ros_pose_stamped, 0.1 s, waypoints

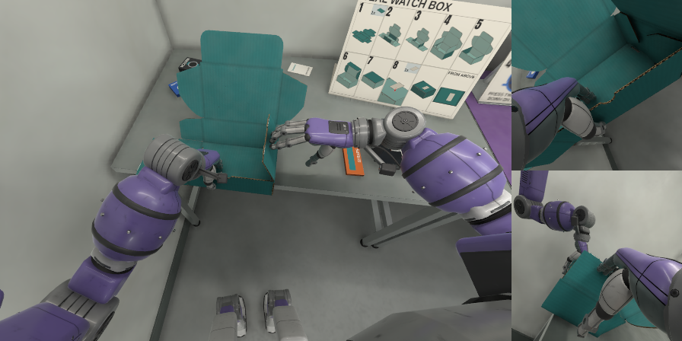R 382 -125 964, 13 56 -82, 18 80 57, 96, tips 15 -12 123, 21 104 125, 4 106 125, -13 107 121. L 369 83 878, -18 5 -98, -95 23 18, 56, tips 18 -36 123, 21 -106 124, 4 -108 125, -13 -107 121. Base. Head -6 60. Camera 102 -7 1388, 50 -5 -87, -10 -99 0
right_pose: {position: {x: 0.3816, y: -0.1252, z: 0.9645}, orientation: {x: 0.106, y: 0.948, z: 0.298, w: 0.034}}
right_gripper: {position: 0.0960}
right_thumb: {thumb_x: 0.0148, thumb_y: -0.0118, thumb_z: 0.1230}
right_index: {index_x: 0.0211, index_y: 0.1038, index_z: 0.1249}
right_middle: {middle_x: 0.0041, middle_y: 0.1058, middle_z: 0.1253}
right_ring: {ring_x: -0.0125, ring_y: 0.1067, ring_z: 0.1214}
left_pose: {position: {x: 0.3686, y: 0.0827, z: 0.8778}, orientation: {x: 0.615, y: -0.783, z: -0.074, w: 0.056}}
left_gripper: {position: 0.0555}
left_thumb: {thumb_x: 0.0181, thumb_y: -0.0363, thumb_z: 0.1230}
left_index: {index_x: 0.0213, index_y: -0.1056, index_z: 0.1243}
left_middle: {middle_x: 0.0038, middle_y: -0.1080, middle_z: 0.1246}
left_ring: {ring_x: -0.0125, ring_y: -0.1067, ring_z: 0.1215}
base: {forward: 0.0000, left: 0.0000, turn_left: 0.000}
head: {pan: -0.101, tilt: 1.050}

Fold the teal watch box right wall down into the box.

right_pose: {position: {x: 0.3831, y: -0.1110, z: 0.9602}, orientation: {x: 0.114, y: 0.947, z: 0.299, w: 0.034}}
right_thumb: {thumb_x: 0.0146, thumb_y: -0.0120, thumb_z: 0.1236}
right_index: {index_x: 0.0218, index_y: 0.1054, index_z: 0.1240}
right_middle: {middle_x: 0.0040, middle_y: 0.1072, middle_z: 0.1253}
right_ring: {ring_x: -0.0124, ring_y: 0.1064, ring_z: 0.1211}
left_pose: {position: {x: 0.3687, y: 0.0833, z: 0.8729}, orientation: {x: 0.616, y: -0.782, z: -0.080, w: 0.060}}
left_gripper: {position: 0.0410}
left_thumb: {thumb_x: 0.0192, thumb_y: -0.0436, thumb_z: 0.1205}
left_index: {index_x: 0.0212, index_y: -0.1053, index_z: 0.1246}
left_middle: {middle_x: 0.0028, middle_y: -0.1083, middle_z: 0.1258}
left_ring: {ring_x: -0.0125, ring_y: -0.1065, ring_z: 0.1215}
base: {forward: 0.0000, left: -0.0004, turn_left: 0.000}
head: {pan: -0.103, tilt: 1.047}
